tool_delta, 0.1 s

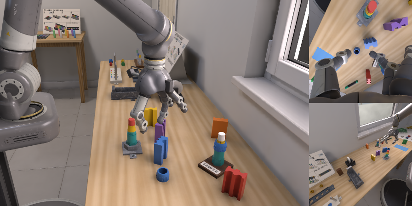R 2 387 713, -1 100 2, 67 -1 74, 53, tips 0 -39 175, 30 123 158, 0 37 178, -30 123 158. Base. Camera 557, 1 41 91, 100 -2 0

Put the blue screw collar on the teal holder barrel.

R454489528500498528501t500500500i500502499m500500500r500502499 B500500500
